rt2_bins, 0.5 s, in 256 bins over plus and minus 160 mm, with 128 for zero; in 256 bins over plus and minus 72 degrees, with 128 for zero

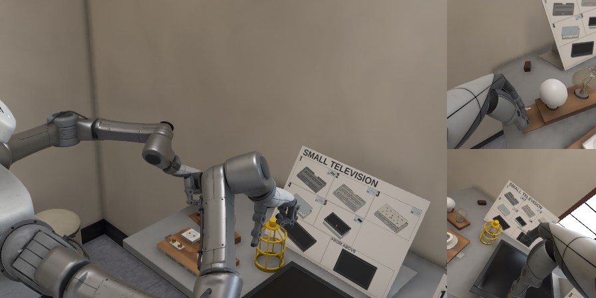R 550 -434 261, 0 0 -100, 100 0 0, 104, tips 9 -10 133, 26 112 135, 7 113 135, -11 43 71. L 700 3 50, -4 -33 -94, -100 4 2, 0, tips 18 -42 122, 19 -58 124, 7 -48 73, -11 -44 65. Camera -245 -1097 1010, 61 64 -46, 74 -67 4

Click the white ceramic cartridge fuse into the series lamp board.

0 128 128 128 128 128 128 0 128 128 128 128 128 128 128 128 128 128 128 128 124 126 151 128 128 128 254 128 128 128 128 128 128 128 128 128 128 128 128
